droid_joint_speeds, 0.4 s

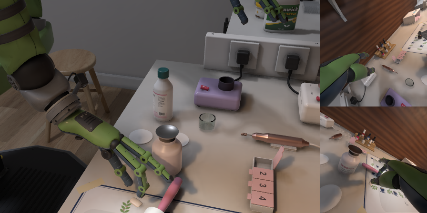R joints -7 35 -19 135 18 -42 -15, 569 -304 32, 19 -5 -98, 94 -27 20, 48, tips 22 72 139, 27 162 112, 6 108 144. L joints 4 37 27 92 -55 26 23, 730 65 238, 8 -4 -100, -88 47 -9, 61, tips 25 -87 131, 27 -158 117, 5 -169 124. Torso joints 414. Camera 783 -752 513, -22 81 -54, 97 26 0

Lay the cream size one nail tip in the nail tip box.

[0.07, 0.12, 0.03, -0.04, -0.08, -0.08, 0.06, 0.60, 0.000, -0.005, 0.001, 0.000, 0.000, 0.000, 0.000, 0.000, 0.000, 0.00, 0.00, 0.00, 0.00, 0.00, 0.00, 0.00, 0.48, 0.000, 0.000, 0.000, 0.000, 0.000, 0.000, 0.000, 0.000, 0.000, 0.000]
